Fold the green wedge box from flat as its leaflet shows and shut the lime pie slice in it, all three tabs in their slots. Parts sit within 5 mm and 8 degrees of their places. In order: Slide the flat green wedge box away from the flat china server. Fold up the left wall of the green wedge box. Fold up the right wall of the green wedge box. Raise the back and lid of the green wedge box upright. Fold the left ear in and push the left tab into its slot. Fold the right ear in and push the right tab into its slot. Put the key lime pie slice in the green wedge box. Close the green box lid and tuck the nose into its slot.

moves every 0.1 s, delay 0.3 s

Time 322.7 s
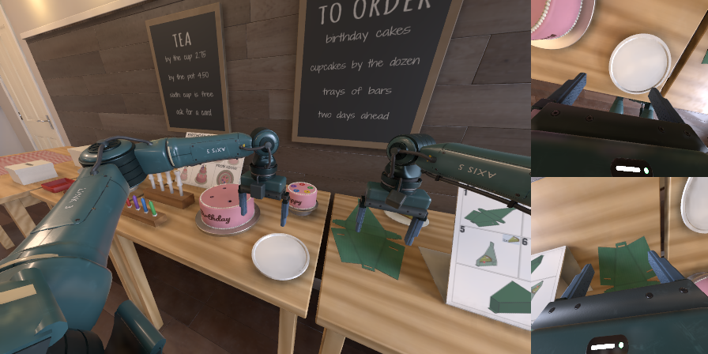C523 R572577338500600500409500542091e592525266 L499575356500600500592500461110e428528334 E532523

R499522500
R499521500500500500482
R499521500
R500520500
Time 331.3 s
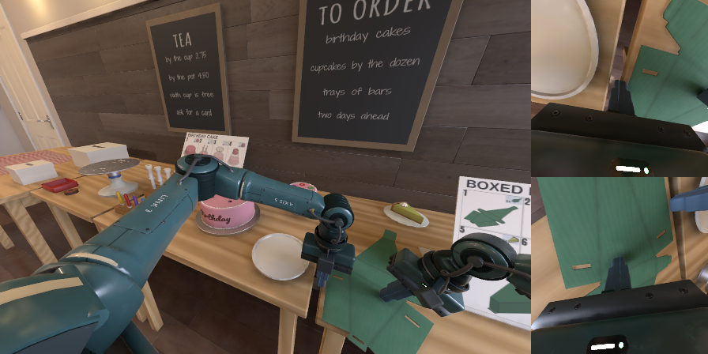C523 R570606321468590528431457559000e621544239 L537606331500600500592500461000e465537340 E532523

L503500500500501498500
L503498500498501494500
L503496500495500489500
L504493499493500484500
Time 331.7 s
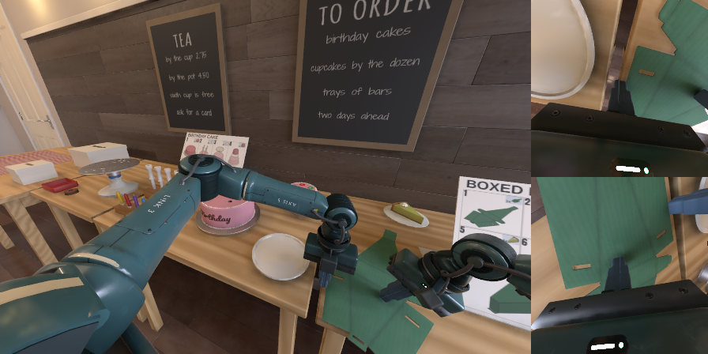C523 R570606321468590528431457559000e621544239 L538606331499600500592501461000e466537340 E532523

L505491498492500482500e467507502
L507490497492500481500e469506500
L508490496492500481500e472509499
L510491495492500481500
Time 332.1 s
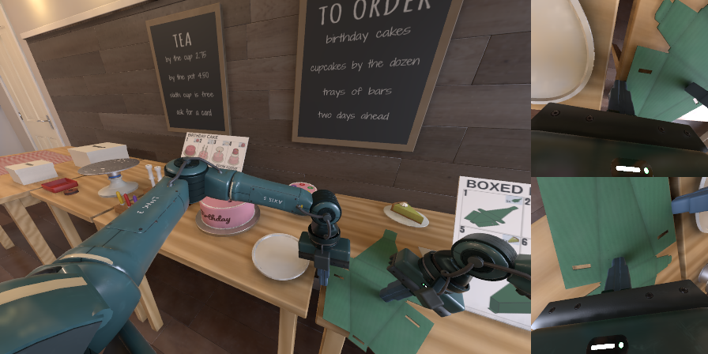C523 R570606321468590528431457559000e621544239 L539604331516599494591483461000e459539341 E532523

L512492494491500481500
L515494493492501482500
L516495493493501484500
L517495493494500487500
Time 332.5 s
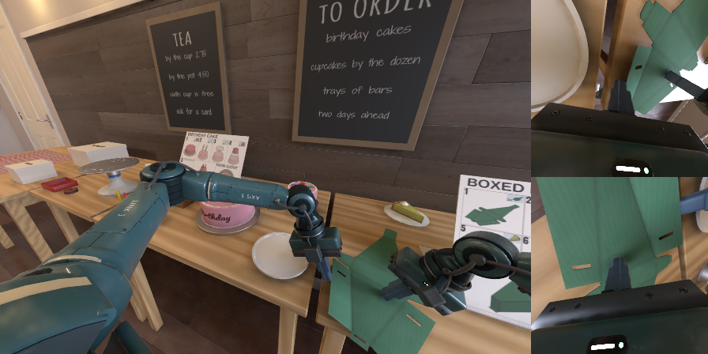C523 R571605321468591528431458559000e621543239 L541599330540590484583457465000e446541340 E532523

L518496493495499489500
L519499493496500492500
L520502492497500495500
L519507492498500497500
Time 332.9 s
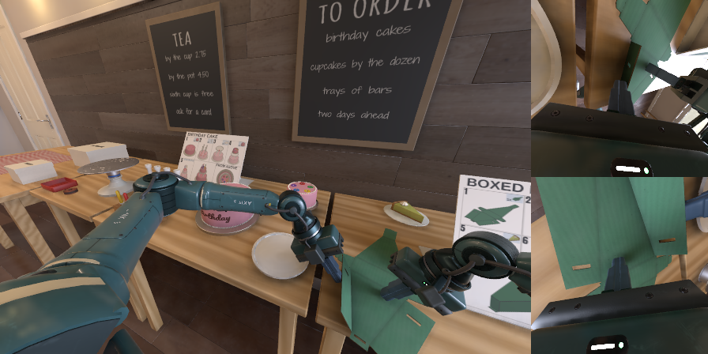C523 R571605321468591528431457559000e621543239 L547597327558578475572437469000e441548340 E532523

L517510493499500497500
L516509494
L515506494499500498500
L511505496
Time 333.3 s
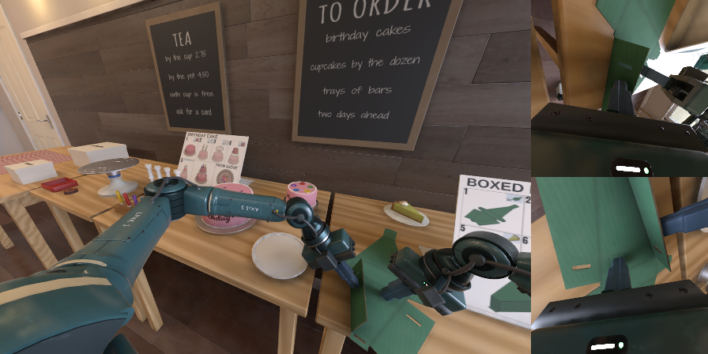C523 R571605321468590528431457559000e621543239 L555598324563572473567431472000e445551340 E532523

L505507498
L502507499
L501506500
hold
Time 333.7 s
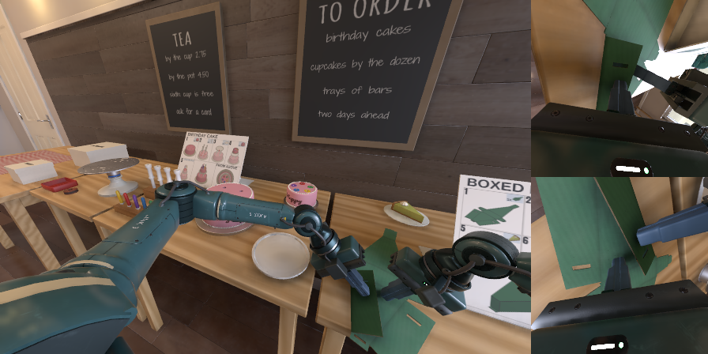C523 R571605321468591528431458559000e621543239 L560601321565571472565429472000e450553341 E532523

L501501500
L500495500500500501500
L500487501501500502500e502487501
L499478501502500505500
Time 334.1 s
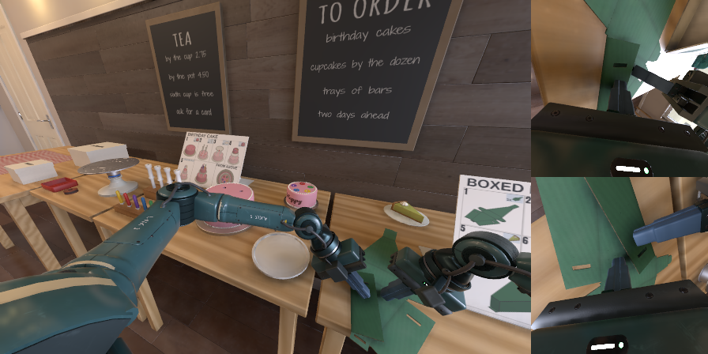C523 R571605321468590528431457559000e621543239 L560602321565570472565429472000e450554341 E532523

L499474502504500508500
L500476501505500511500
R498506499 L501480502505501512500
R498502499 L504489505506506511500
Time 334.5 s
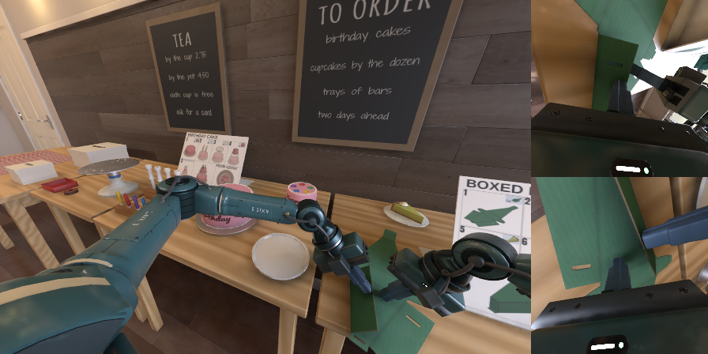C523 R571606321468590528431457559000e621543239 L560596321562574474568433471000e451550341 E532523

R499497498499501500500 L507498509506512510500
R501489491498502499500 L508502510505515510500
R504481483497504497500 L508503510505515509500
R506483474493508495500 L506508510507513510500
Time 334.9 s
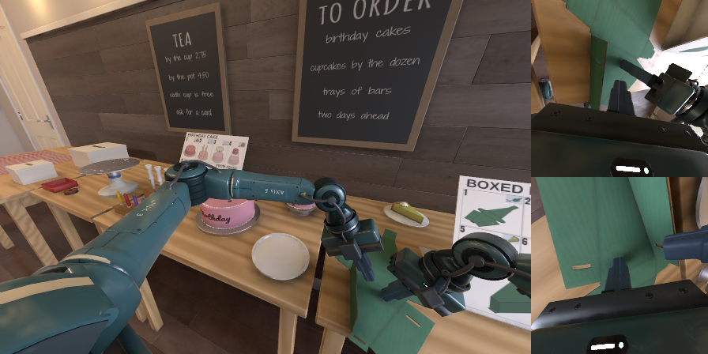C523 R570606321468591528431458559000e621543238 L561589322548585478576447462000e459541341 E532523

R506492468490511492500e502478490 L504516511508511511500
R506497466489512491500e500478492 L503526511509506511500
R506497466489512491500 L501531510508502511500
R507498467488512490500 L499528507506500508500
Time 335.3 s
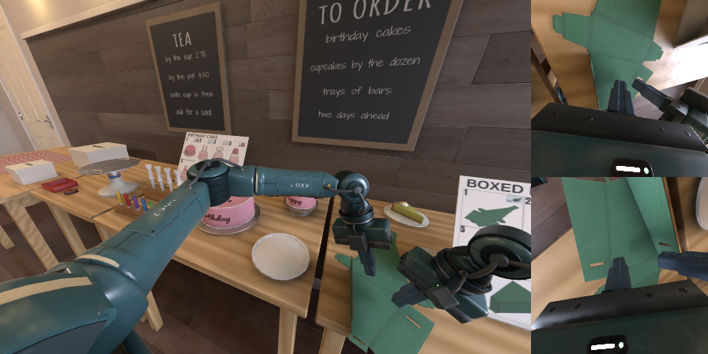C523 R572600312476594524435466568000e622538235 L564592327530593477573463443000e471540339 E532523

R508501470487510490500 L498519504504500504500
R506510478488506492500 L499513502
R505518486491502495500 L500510501
R503519494495500497500 L500507500
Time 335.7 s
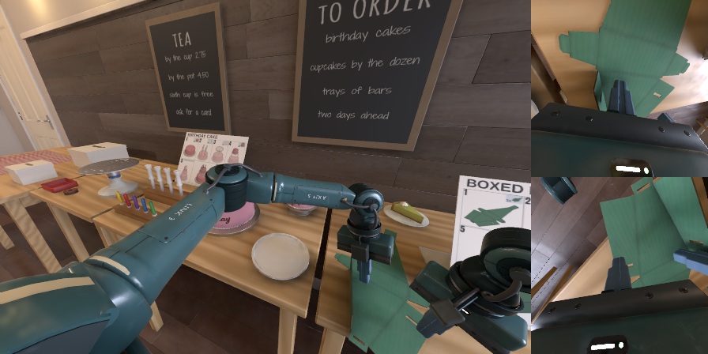C523 R575599298493599511445487582000e622530232 L564603330516598486575478437000e480541336 E532523

R501516499
R500512501
R500509501
hold
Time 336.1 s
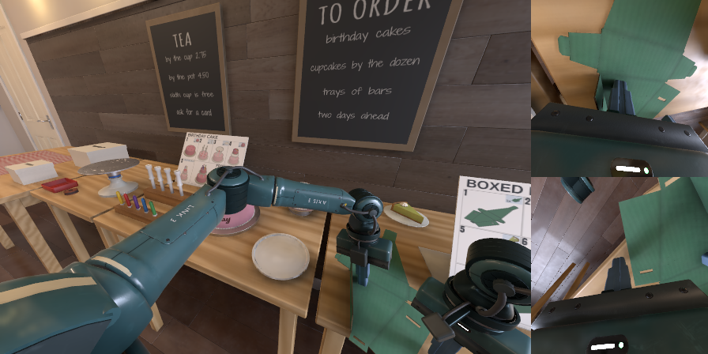C523 R577605293500600500447500585000e621530235 L564605331516598487575479437000e481543336 E532523

L500505500
hold
hold
hold
R501503503 L500506500
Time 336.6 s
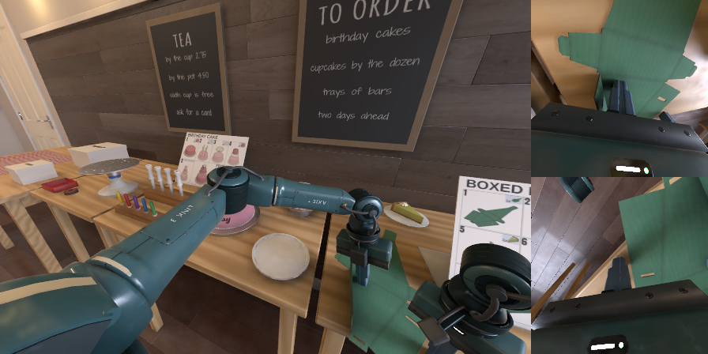C523 R577607293500600500447500585000e621532236 L564605331516598487575479437000e481543336 E532523

R501502504500499500500
R500502506
R499502507
R498502507
R497502506
R498501505
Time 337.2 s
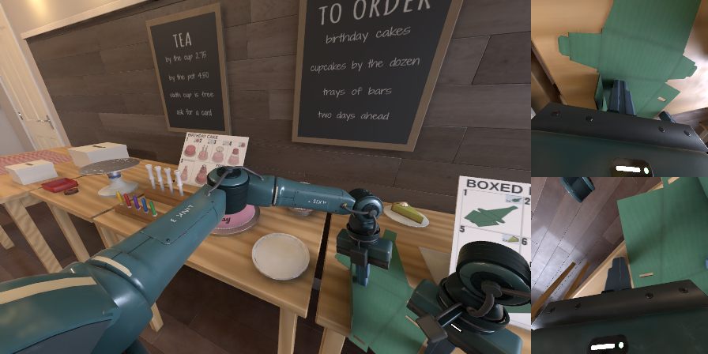C523 R577607294500600499446501584000e620532237 L564605331516598487575479437000e481543337 E532523

R499500503502500501500
R500498502506500504500
R500495502511500507500
R499492503514500509500
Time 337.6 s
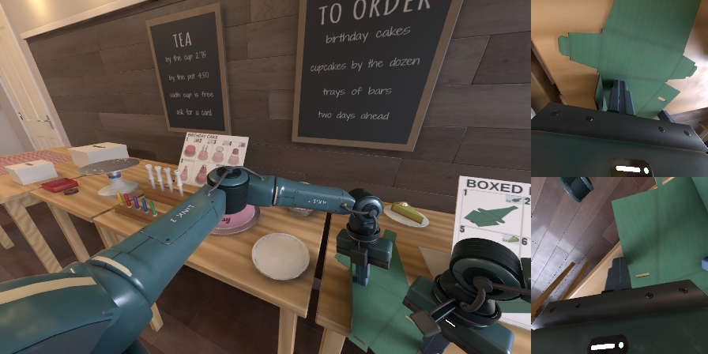C523 R576607296501600499446501584000e619532238 L564605331516598487575479437000e481543336 E532523

R499491504516500510500e512504469
R498490506517500510500
R497490507517500511500
R496491508516500511500
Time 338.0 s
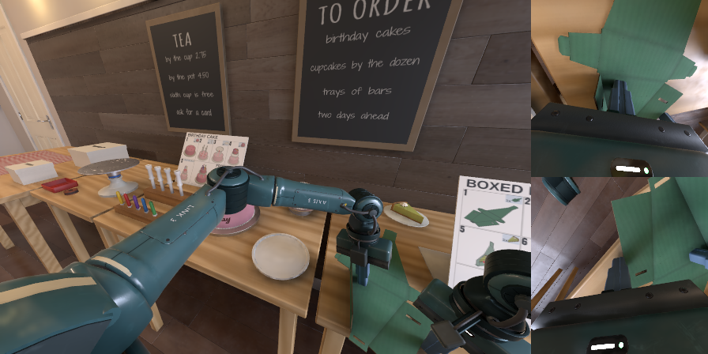C523 R576605296491599514447483583000e623533230 L564605331516598487575479437000e481543336 E532523

R495491510516500510500
R494492512516500510500
R492493514515500509500
R491495515513500508500
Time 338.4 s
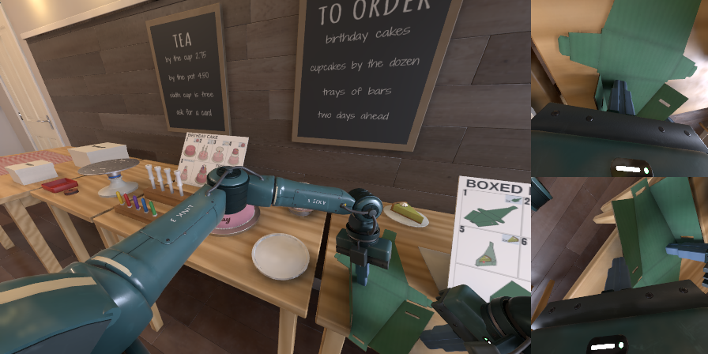C523 R575601298476590536452457576000e628537217 L564605331516598487575480437000e481543337 E532523

R490497516510499506500
R489500517507500505500
R489503518505500503500
R489506517503500502500
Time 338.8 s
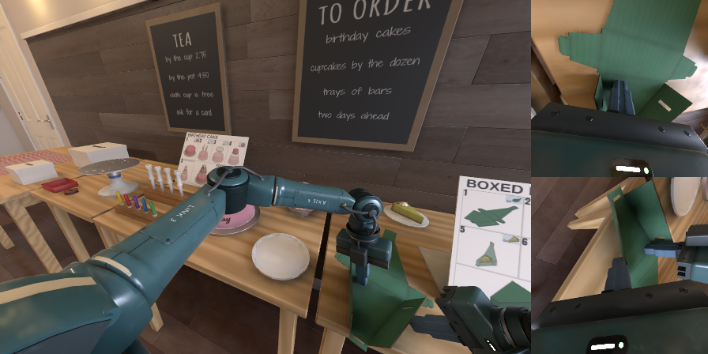C523 R571598303466578553458437565000e629542211 L564605331516598487575480437000e481543336 E532523

R490509516502500502500
R491508515502500502500e497502516
R492507514
R495506510501500500500
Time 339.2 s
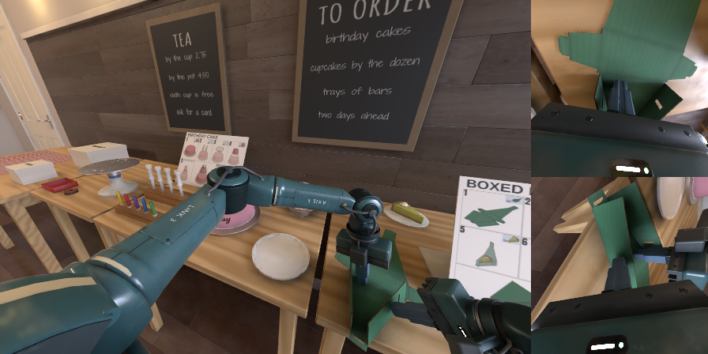C523 R567600310463572558461431561000e628544216 L564605331516598487575480437000e481543336 E532523

R497507505
R499506503
R500506502
hold
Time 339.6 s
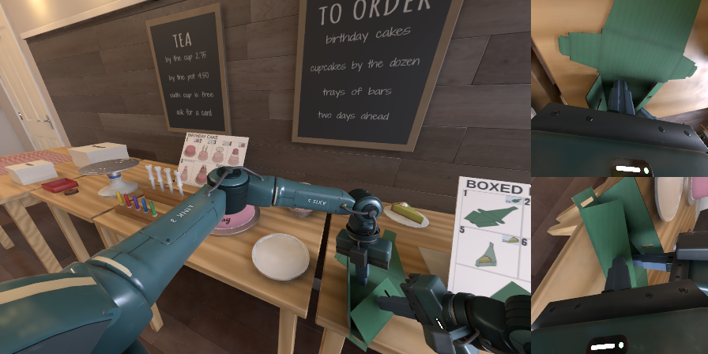C523 R564603315462571560462429560000e627546222 L564606331516598487575480437000e481543336 E532523

R501502500
R502498497
R505493494
R507488489498500499500
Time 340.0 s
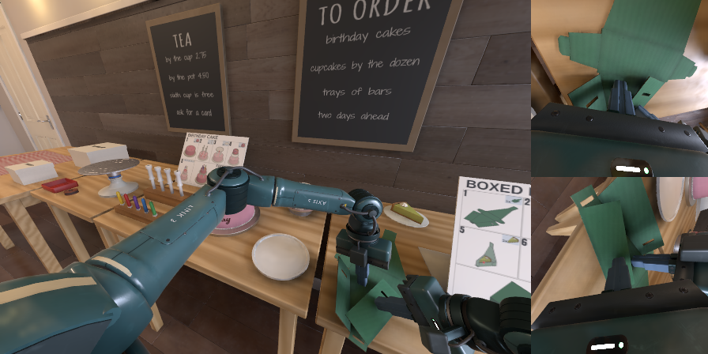C523 R564604315462571560462429559000e627547223 L564606331516598487575480437000e481543336 E532523

R511484487496500498510
R517483485490501494508
R524484485483502490516 L500506499500500500500
R528488491478509492500 L500506499506499497500
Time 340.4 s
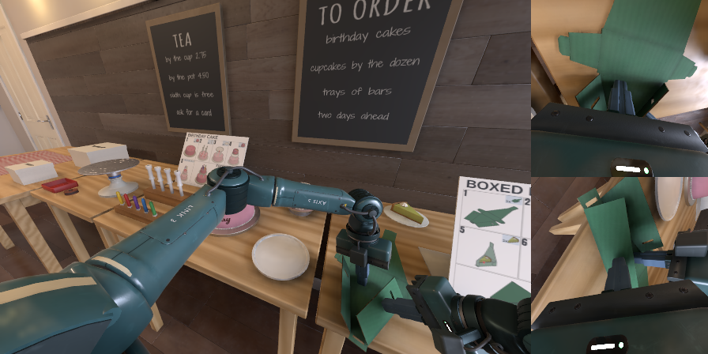C523 R566600312463572558461431561000e628545220 L564606331516598487575480437000e481543336 E532523

R529494499477516495521 L500506499512498493500
R529499506479522498500e491481522 L500505499515498491500
R527502510481524500519 L499505499516499491500e491485501
R526503511482525500500 L499505499517499491500e494486500
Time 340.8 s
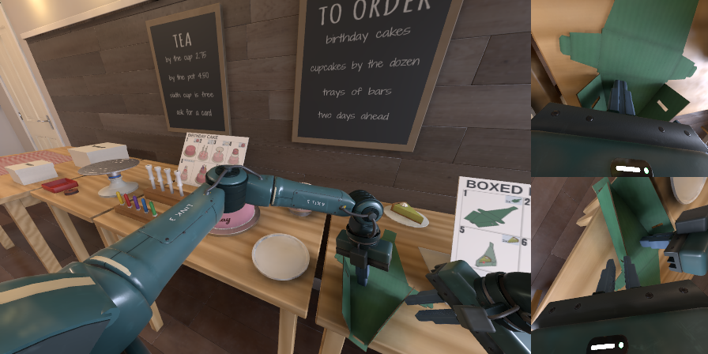C523 R576594307475588541461452579020e627537219 L564606331519598494575481436000e480542337 E532523

R525503510482526500518 L499505499517499491500
R525503511482526500500 L499506499510499494500
R523504512483525499519
R514508516485524497500
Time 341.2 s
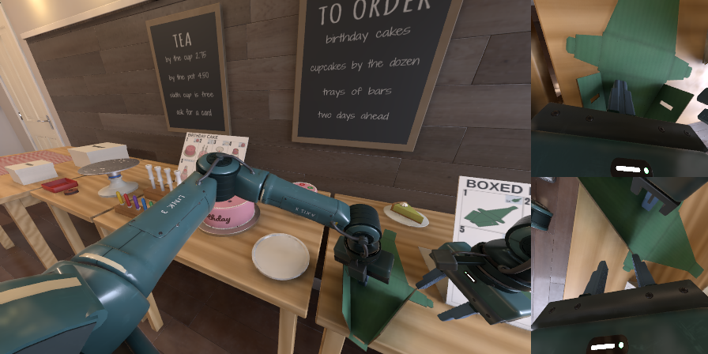C523 R587594311487597522492477597048e623531229 L564605331532593518574488434000e476536337 E532523

R505512520488522495510
R500519518493516495500
R499524513497510496500
R499523506
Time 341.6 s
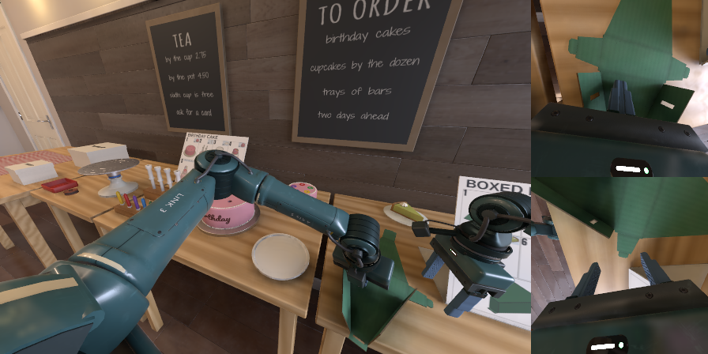C523 R594596317494600502527500596075e617529241 L564605331536590524574489433000e475534337 E532523

R499517502500501499500
R501512500
R500509501
hold
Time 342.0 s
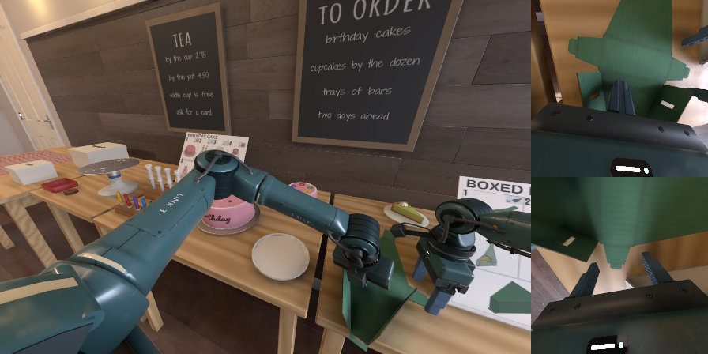C523 R594605321499600498540503592076e611533251 L564605331536590524574489433000e475534337 E532523

hold
hold
hold
hold
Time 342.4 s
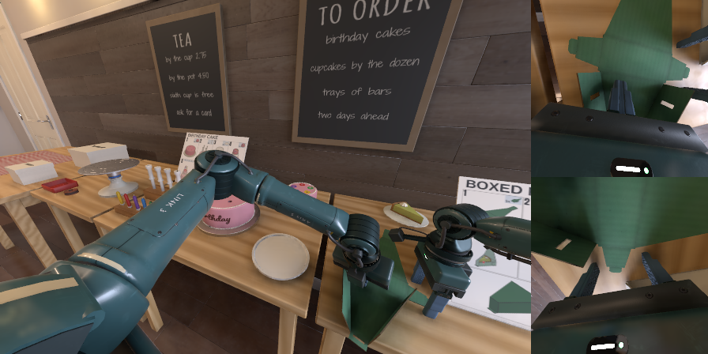C523 R594607321500600498540502592075e612534251 L564605331536590524574489433000e476534337 E532523

R498502504
R496502506499500501500
R494502507
R493502505
R493502503
R494502502
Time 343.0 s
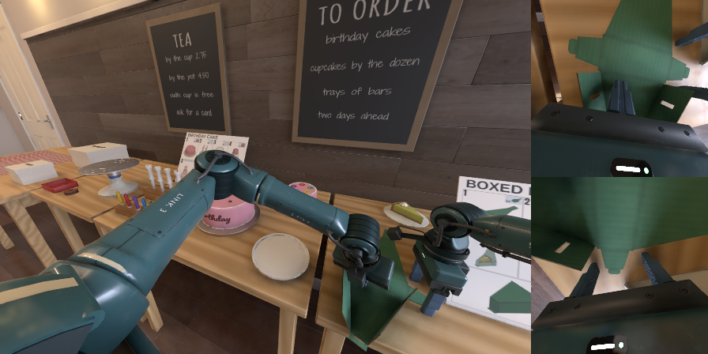C523 R593607322500600498541502591076e611534252 L564605331536590524574489433000e475534337 E532523

R496501502
R496500501500499502500
R497498501502498506500
R498494500504497510500
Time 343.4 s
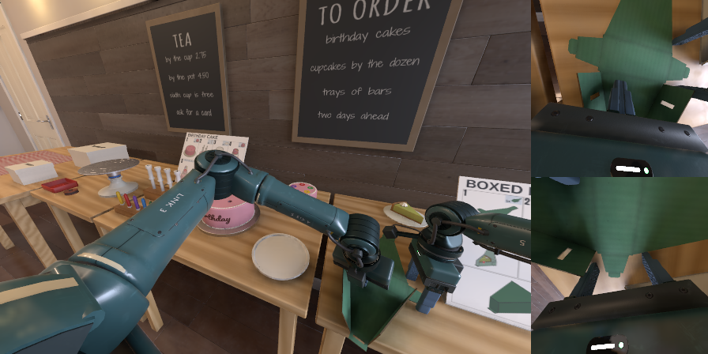C523 R592607323500600498541502591076e609535254 L564605331535590524574489433000e475534337 E532523

R498489499504495512500
R497486498504494511500
R498484496502494506500
R498484495500494501500
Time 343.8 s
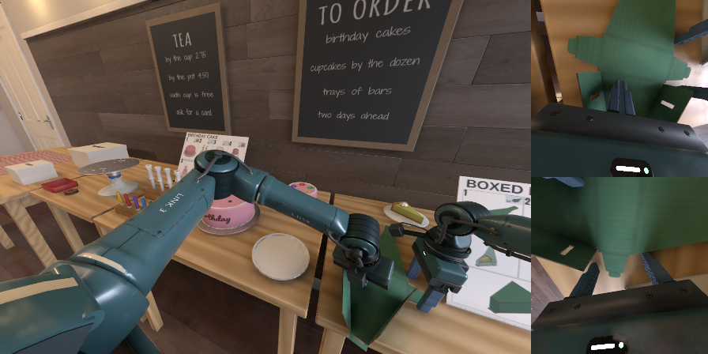C523 R591605323491600501539502592076e611535251 L564605331535590524574489433000e475534337 E532523

R497484494499494496500
R496485493498493494500
R496487492498491492500e495483501
R498489492498491492500
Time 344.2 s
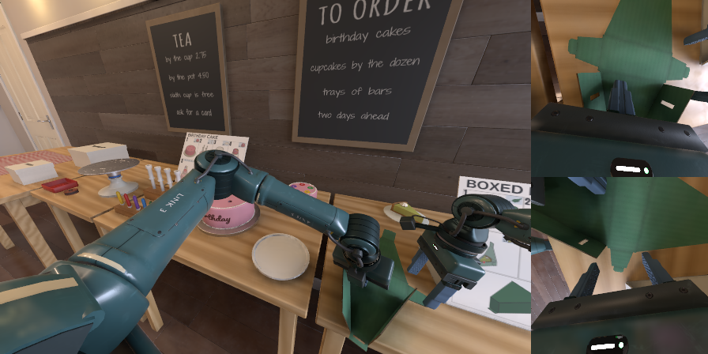C523 R590599321485599502531503595076e614535247 L564605331535590524574489433000e475534337 E532523

R505495494498498493500
R511502497498507495500
R509514501499513497500
R503524504500516499500
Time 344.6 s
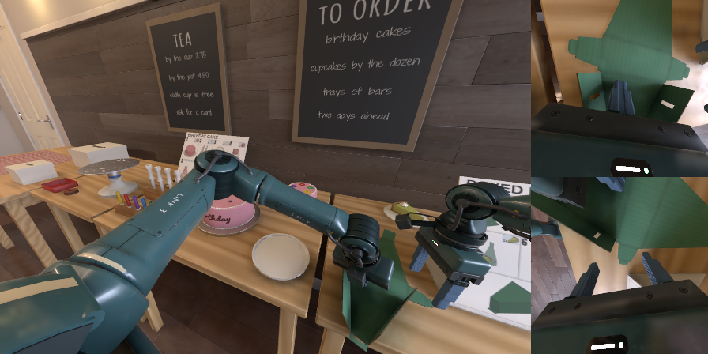C523 R589593318496600499520502598076e613528247 L564605331535590524574489433000e475534337 E532523

R497530505501516499500
R495528503502514499500
R494518498502509500500
R494505494
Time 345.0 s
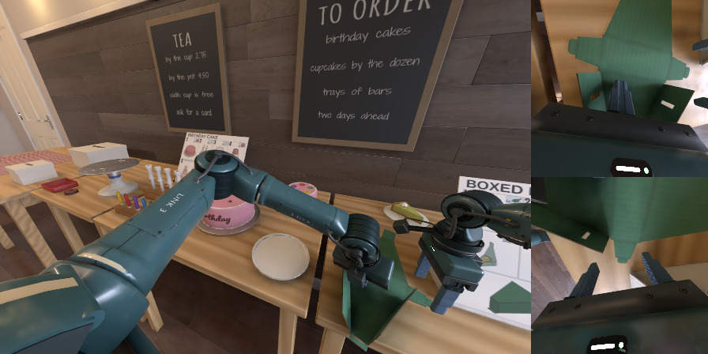C523 R592600318499600498538502592076e612529248 L564605331535590524574489433000e475534337 E532523

R495496494503500506500
R497492496506499512500
R497492496508500515500
R495492495509500516500
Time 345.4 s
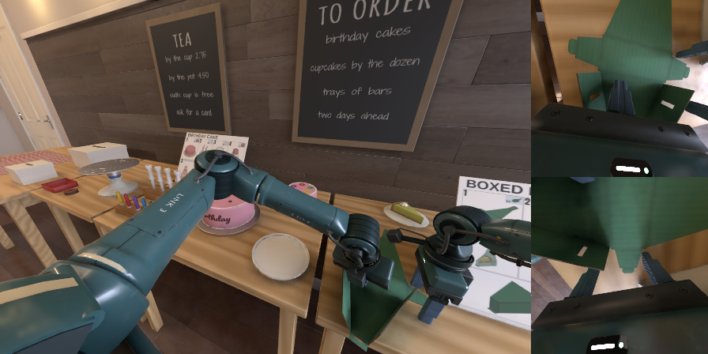C523 R589605317499600501548500588076e613532248 L564605331535590524574489433000e475534337 E532523

R494493495509500517500
R494493495509500517494
R493494497509501517500e512512475
R493493500510502517486
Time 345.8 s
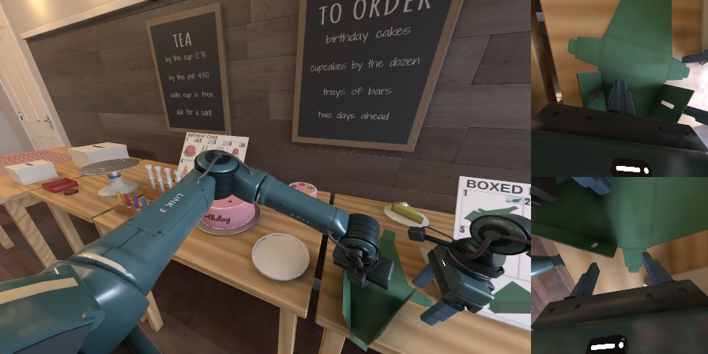C523 R587602315478597513548500588076e620535239 L564605331535590524574489433000e475534337 E532523

R492493503510503517500
R491491504509504516483
R490488505509506515500
R491485506508507513481
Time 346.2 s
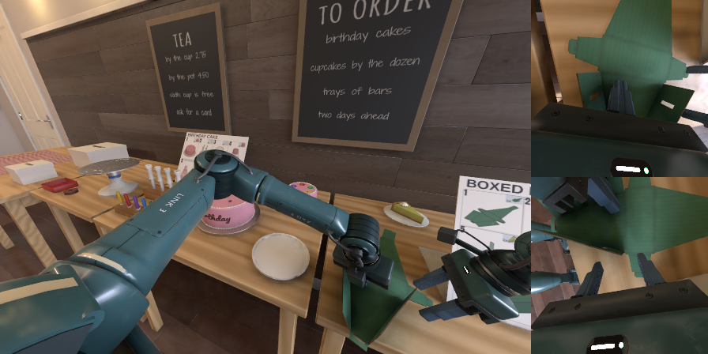C523 R584599314455586526550500587058e625540229 L564605331535590524574489433000e475534337 E532523

R493485507505507508500
R496487507502507503481
R499493508500507500500
R501499509500507500490
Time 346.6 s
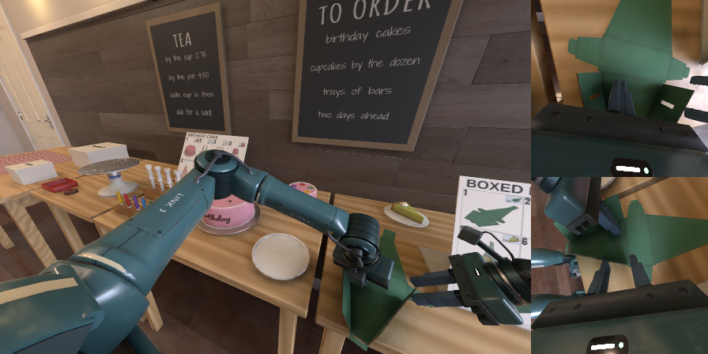C523 R580593316442571540557500582031e627546222 L564605331535590524574489433000e475534337 E532523

R499505511500504500500
R495510511
R493512511
R493510509
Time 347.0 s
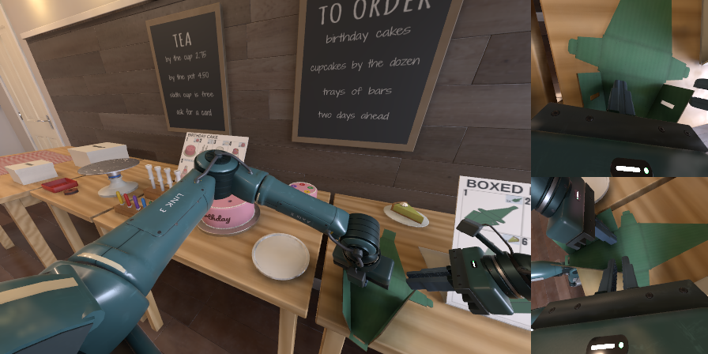C523 R579591320446570546565500576011e627544222 L564605331535590524574489433000e475534337 E532523

R496506505
hold
hold
hold
